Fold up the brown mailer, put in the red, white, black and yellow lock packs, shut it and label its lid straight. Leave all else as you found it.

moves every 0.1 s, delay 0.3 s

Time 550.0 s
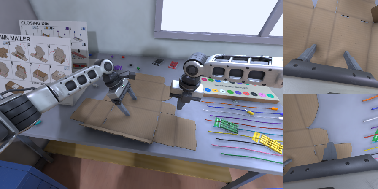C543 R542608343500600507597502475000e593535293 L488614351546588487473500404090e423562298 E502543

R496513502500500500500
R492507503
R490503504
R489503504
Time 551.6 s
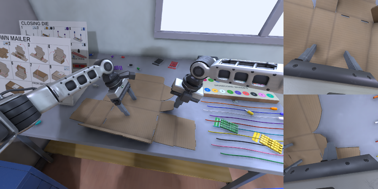C543 R535606347472595515592531475000e599539289 L488614351545588487473500404090e422562298 E502543

R469502509499500496500
R470507509499501496500
R475515508499501497500
R479520507499500498500
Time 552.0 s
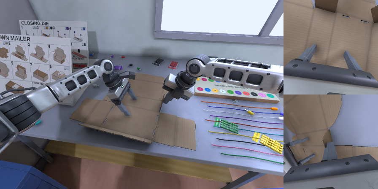C543 R522604351466593517590537476000e592541293 L488614351546588487473500404090e423562298 E502543

R486521505499500498500
R492518503499500497500
R496510501
R499504501
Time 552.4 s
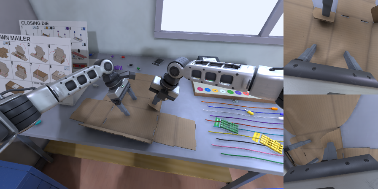C543 R513612353471594515591533475000e581544298 L488614351546588487473500404090e423562298 E502543

hold
R500502500 L500509497
R502496500500500499500e502493500 L496503496499499501500
R506487499499500498500e505487500 L490494494498497502500
R510473498499500497500 L479477491497494503500
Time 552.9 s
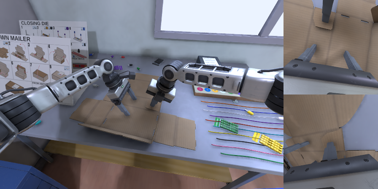C543 R512614353472595515592531475000e579545298 L488614351546588487473500404090e423562298 E502543

R511463496499499496500 L472460490496491503490
R506461497501494496500 L466457483495487504500
R499468498503487497500 L464465474494484505476
R490483498506477498500 L463478465493481505500e456487474
